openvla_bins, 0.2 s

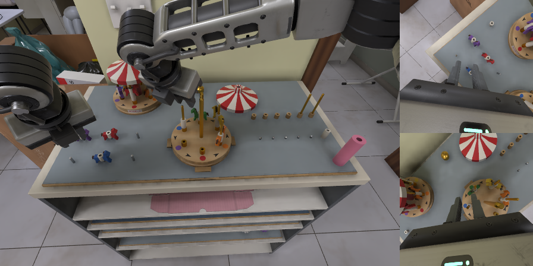R -35 -80 475, 23 25 94, 89 34 -31, 23. L -274 10 422, -28 36 89, 76 -48 43, 26. Base. Head -2 48. Camera 431, 0 -67 -74

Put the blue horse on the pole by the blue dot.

150 99 126 128 128 128 54 137 134 136 130 86 87 61 128 128 128 128 128
